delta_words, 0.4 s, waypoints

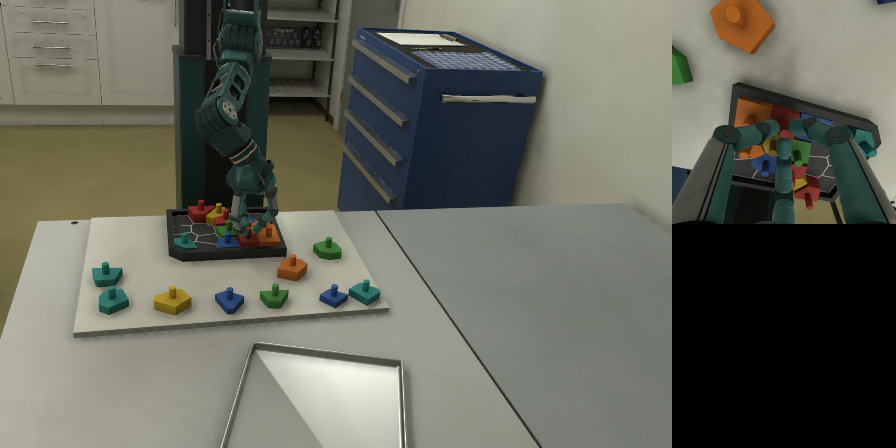R -122 619 1144, 0 100 -1, -100 0 -3, 14, tips 0 -15 151, 14 8 152, -13 7 152. Base. Camera 691, 5 46 89, 99 -10 0

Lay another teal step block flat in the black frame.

R right 54 up 69 near 31 cw 2 open 8t500496501i503501501m496502500
